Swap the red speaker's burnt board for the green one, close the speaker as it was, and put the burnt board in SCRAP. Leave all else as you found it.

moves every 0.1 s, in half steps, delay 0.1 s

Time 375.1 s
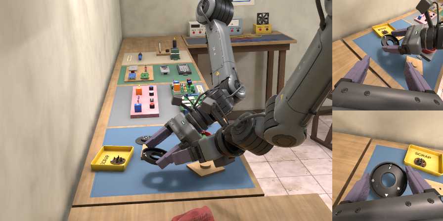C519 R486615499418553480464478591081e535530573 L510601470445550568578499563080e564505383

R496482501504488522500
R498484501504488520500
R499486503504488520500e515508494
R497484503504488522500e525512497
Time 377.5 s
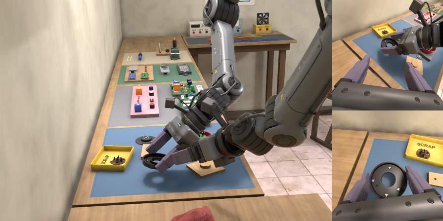C519 R487621499429568484471492595081e542533577 L510601470445550568578499563080e564505383

R502534499498504490500
R502526499500502496500
R499516498
R499512498
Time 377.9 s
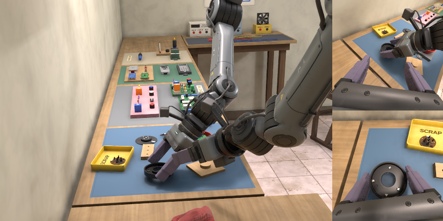C519 R487628499433573486473495596081e543534574 L510601470445550568578499563080e564505383

R500510500
hold
hold
hold
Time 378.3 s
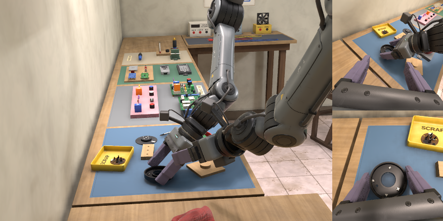C519 R487629499433573486473495596081e544534573 L510601470445550568578499563080e564505383

R500500500500500500513
hold
hold
hold
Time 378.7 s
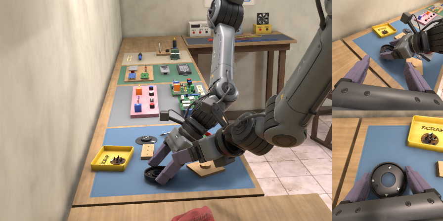C519 R487629499433573486473495596091e544534573 L510601470445550568578499563080e564505383

hold
hold
R500496500
R500488500
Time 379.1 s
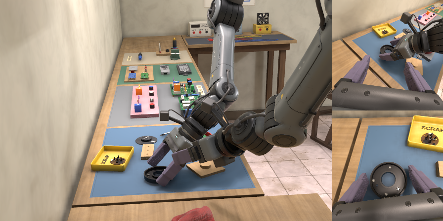C519 R487629499433573486473495596094e544534573 L510601470445550568578499563080e564505383

R501476502498498501500
R500466506496496501500
R500470511493484505500
R503482518489470511500
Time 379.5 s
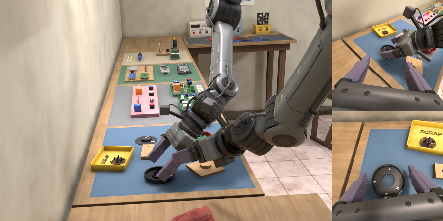C519 R487623499433572482471497596094e541533581 L510601470445550568578499563080e564505383

R504492520489470511500
R504498511 L501500502
hold
hold
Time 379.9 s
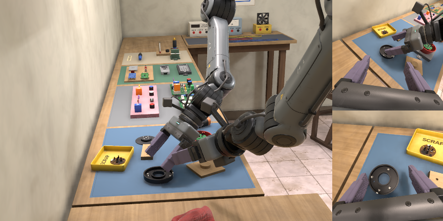C519 R488622502433567467456500590094e540531588 L510601471445550568578499563080e564505383

hold
hold
hold
hold
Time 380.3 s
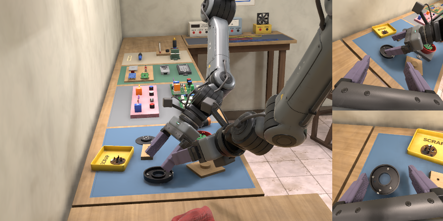C519 R488622502433567467456500590094e540531588 L510601471445550568578499563080e564505383

hold
hold
hold
hold
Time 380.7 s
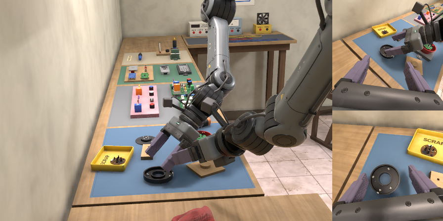C519 R488622502433567468456500590094e540531588 L510601471445550568578499563080e564505383

hold
hold
hold
hold
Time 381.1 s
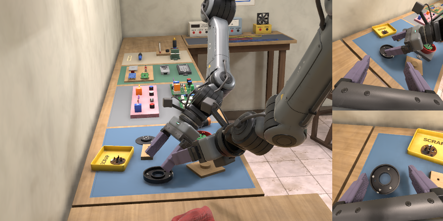C519 R488622502433567467456500590094e540531588 L510601471445550568578499563080e564505383

hold
hold
hold
hold
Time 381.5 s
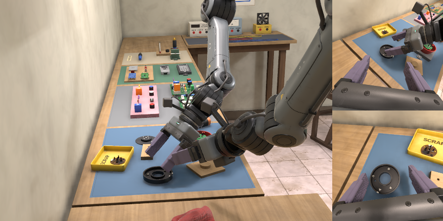C519 R488622502433567467456500590094e540531588 L510601471445550568578499563080e564505383

hold
hold
hold
hold
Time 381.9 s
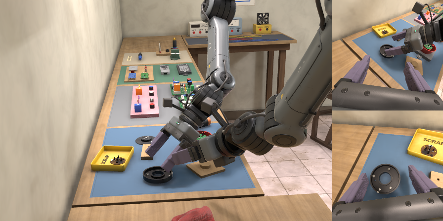C519 R488622502433567467456500590094e540531588 L510601471445550568578499563080e564505383

hold
hold
hold
hold
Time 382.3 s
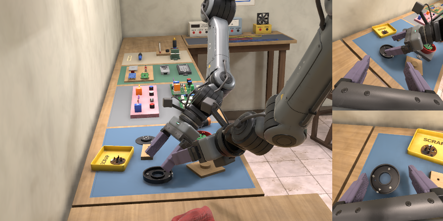C519 R488622502433567468456500590094e540531588 L510601471445550568578499563080e564505383

hold
hold
hold
hold
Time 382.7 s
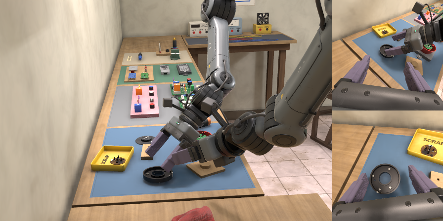C519 R488622502433567467456500590094e540531588 L510601471445550568578499563080e564505383

hold
hold
hold
hold
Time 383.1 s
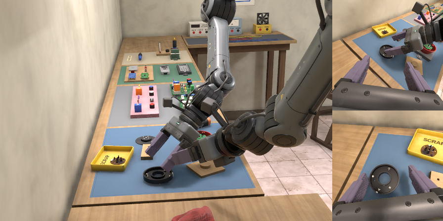C519 R488622502433567467456500590094e540531588 L510601471445550568578499563080e564505383

hold
hold
hold
hold
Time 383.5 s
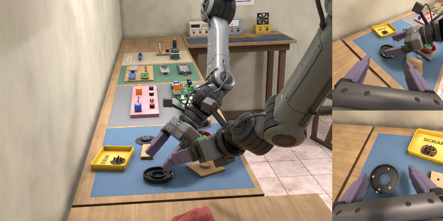C519 R488622502433567467456500590094e540531588 L510601471445550568578499563080e564505383

hold
hold
hold
hold
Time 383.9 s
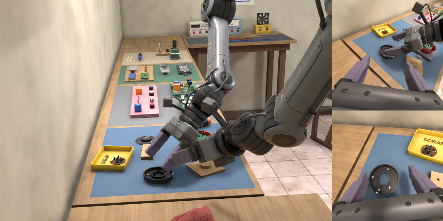C519 R488622502433567467456500590094e540531588 L510601471445550568578499563080e564505383

hold
hold
hold
hold
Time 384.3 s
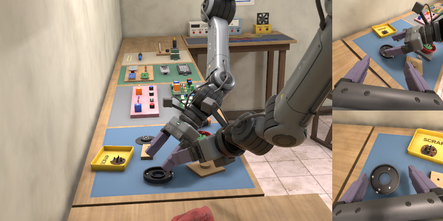C519 R488622502433567467456500590094e540531588 L510601471445550568578499563080e564505383

hold
hold
hold
hold
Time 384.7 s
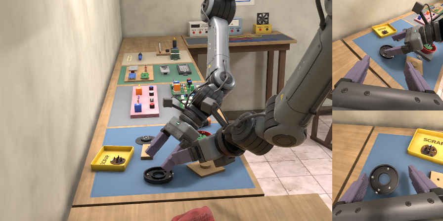C519 R488622502433567467456500590094e540531588 L510601471445550568578499563080e564505383

hold
hold
hold
hold
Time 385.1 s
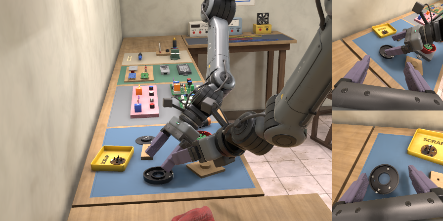C519 R488622502433567467456500590094e540531588 L510601471445550568578499563080e564505383

hold
hold
hold
hold
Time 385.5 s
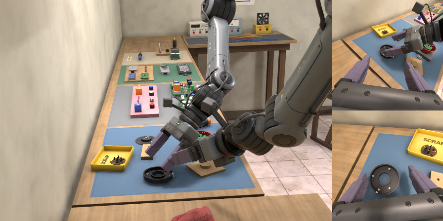C519 R488622502433567467456500590094e540531588 L510601471445550568578499563080e564505383

R496506500
R493510498
R493514498
R496514500498498501500
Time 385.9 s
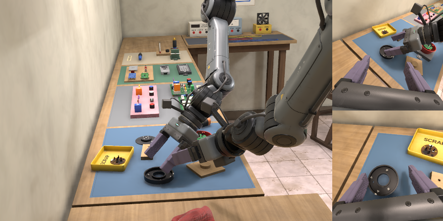C519 R487623502433567467456500590094e540531586 L510601470445550568578499563080e564505383

R498510501
R500506500
R499506498
R499506498
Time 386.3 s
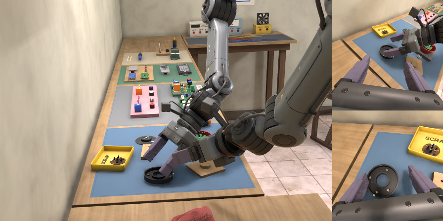C519 R486626502433567466455500589094e540532585 L510601471445550568578499563080e564505383

R500504500
R501504502
R501506502
R500506500
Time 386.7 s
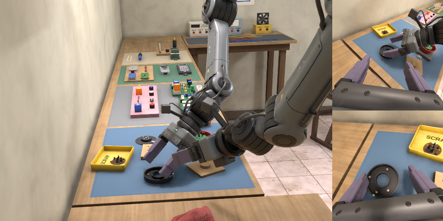C519 R486626502433567466455501589094e541532584 L510601471445550568578499563080e564505383

hold
hold
hold
hold
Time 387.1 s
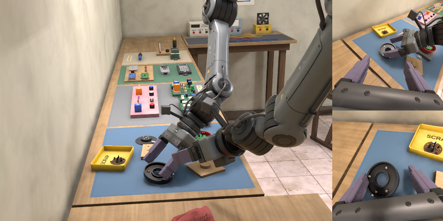C519 R486627502433567466455501589094e541532584 L510601471445550568578499563080e564505383

hold
hold
hold
hold
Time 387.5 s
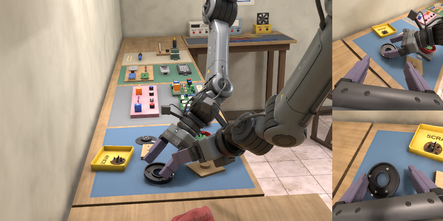C519 R486627502433567466455501589094e541532584 L510601471445550568578499563080e564505383

hold
hold
hold
hold
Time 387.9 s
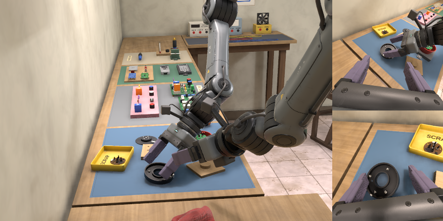C519 R486627502433567466455500589094e541532584 L510601471445550568578499563080e564505383

hold
hold
hold
hold
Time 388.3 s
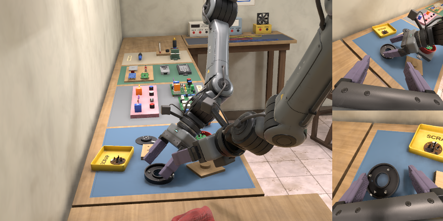C519 R486627502433567466455501589094e541532584 L510601471445550568578499563080e564505383

hold
hold
hold
hold
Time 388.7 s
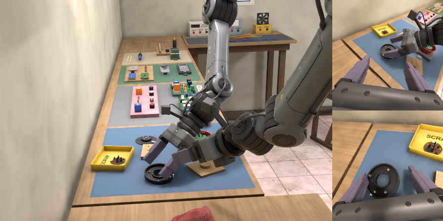C519 R486627502433567466455500589094e541532584 L510601471445550568578499563080e564505383

hold
hold
hold
hold
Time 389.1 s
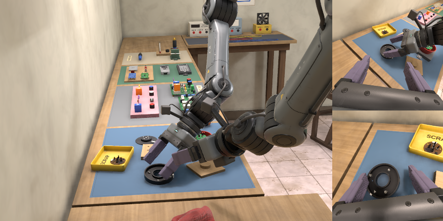C519 R486627502433567466455500589094e541532584 L510601471445550568578499563080e564505383

hold
hold
hold
hold
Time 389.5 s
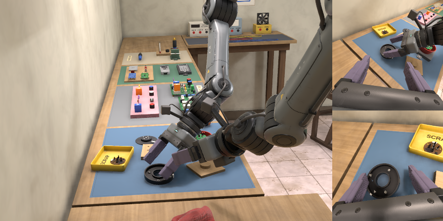C519 R486627502433567466455501589094e541532584 L510601471445550568578499563080e564505383

hold
hold
hold
hold
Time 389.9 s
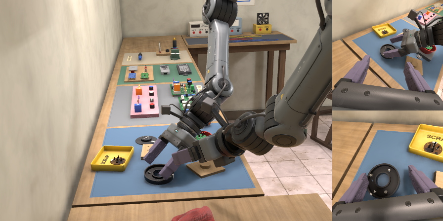C519 R486627502433567466455501589094e541532584 L510601470445550568578499563080e564505383

hold
hold
hold
hold
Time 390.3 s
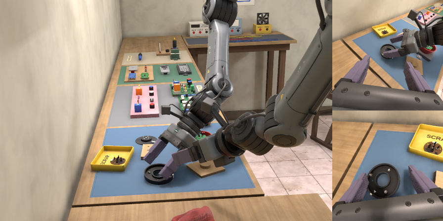C519 R486627502433567466455501589094e541532584 L510601471445550568578499563080e564505383

hold
hold
hold
hold
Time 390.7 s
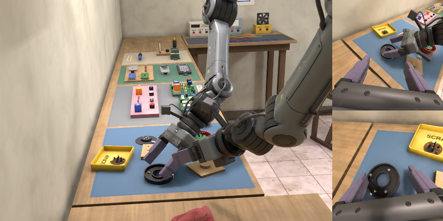C519 R486627502433567466455501589094e541532584 L510601471445550568578499563080e564505383

hold
hold
hold
hold
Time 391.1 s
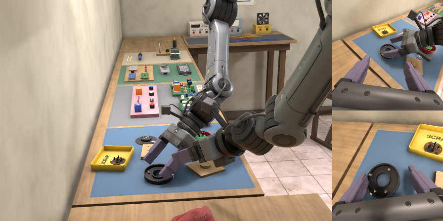C519 R486627502433567466455501589094e541532584 L510601471445550568578499563080e564505383

hold
hold
hold
hold
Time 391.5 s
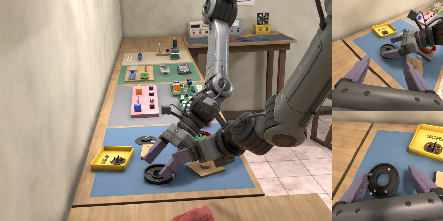C519 R486627502433567466455501589094e541532584 L510601470445550568578499563080e564505383

hold
hold
hold
hold
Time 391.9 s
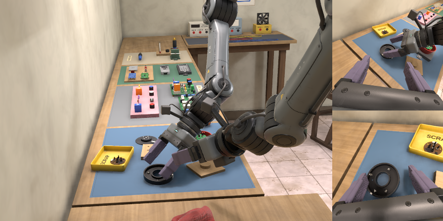C519 R486627502433567466455501589094e541532584 L510601470445550568578499563080e564505383

hold
hold
hold
hold
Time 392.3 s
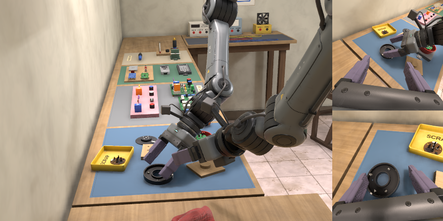C519 R486627502433567466455501589094e541532584 L510601471445550568578499563080e564505383

hold
hold
hold
hold
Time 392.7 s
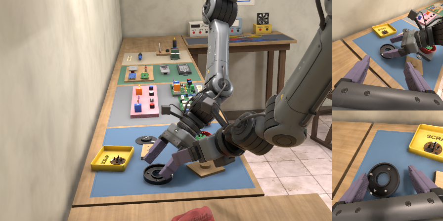C519 R486627502433567466455501589094e541532584 L510601471445550568578499563080e564505383

hold
hold
hold
hold
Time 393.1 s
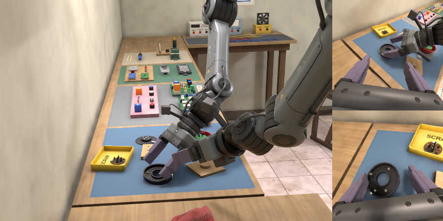C519 R486627502433567466455501589094e541532584 L510601470445550568578499563080e564505383

hold
hold
hold
hold
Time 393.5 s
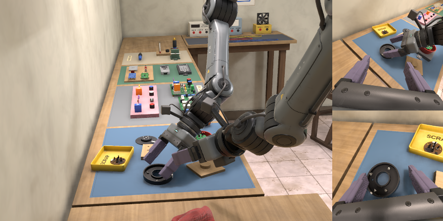C519 R486627502433567466455501589094e541532584 L510601471445550568578499563080e564505383

hold
hold
hold
hold
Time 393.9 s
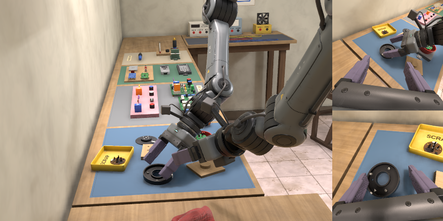C519 R486627502433567466455501589094e541532584 L510601470445550568578499563080e564505383

hold
hold
hold
hold
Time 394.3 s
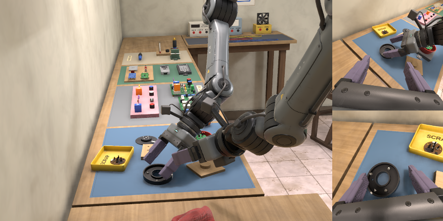C519 R486627502433567466455501589094e541532584 L510601471445550568578499563080e564505383

hold
hold
hold
hold
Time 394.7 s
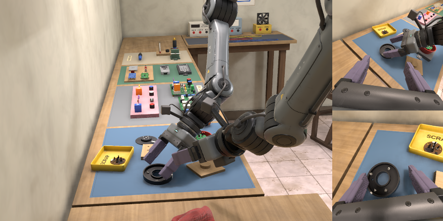C519 R486627502433567466455501589094e541532584 L510601471445550568578499563080e564505383

hold
hold
R500502500
R500504500
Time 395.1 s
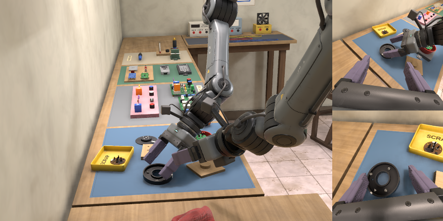C519 R486627502433567466455500589094e541532584 L510601471445550568578499563080e564505383

R500504500
R500506500
R500506500502500499500
R501506502
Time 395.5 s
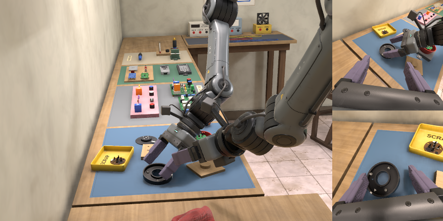C519 R486628502434566466455501589094e541532584 L510601471445550568578499563080e564505383

R499506503
hold
hold
hold
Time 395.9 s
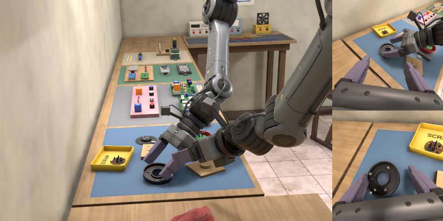C519 R486628501434567466455501589094e541532584 L510601471445550568578499563080e564505383

hold
hold
hold
hold
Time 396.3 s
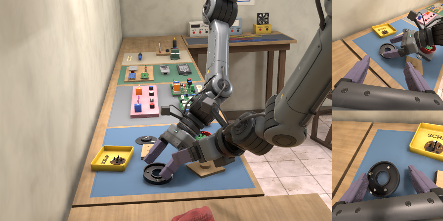C519 R486628501434567466455502589094e541532584 L510601471445550568578499563080e564505383

hold
hold
hold
hold
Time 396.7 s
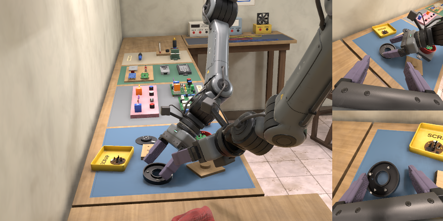C519 R486628501434567466455502589094e541532584 L510601471445550568578499563080e564505383

hold
hold
hold
hold
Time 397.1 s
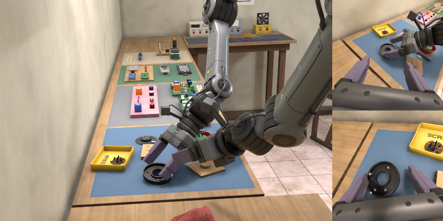C519 R486628501434567466455502589094e541532584 L510601471445550568578499563080e564505383

hold
hold
hold
hold
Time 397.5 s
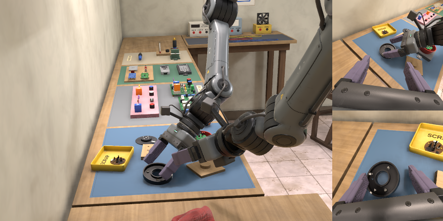C519 R486628501434567466455502589094e541532584 L510601471445550568578499563080e564505383

hold
hold
R501504502
R501500502
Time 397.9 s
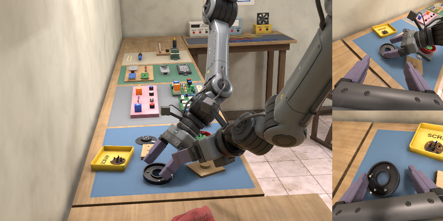C519 R486628501434567466455501589094e541532584 L510601471445550568578499563080e564505383

R501498502
R501498502
R500496500
R500494500
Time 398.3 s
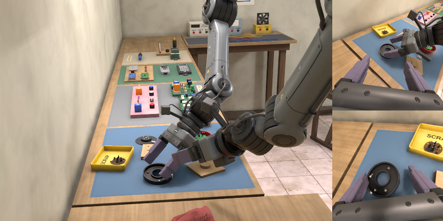C519 R487627502434567466455501589094e541532584 L510601471445550568578499563080e564505383

R498494501
R498494501
R500490500
R499484498
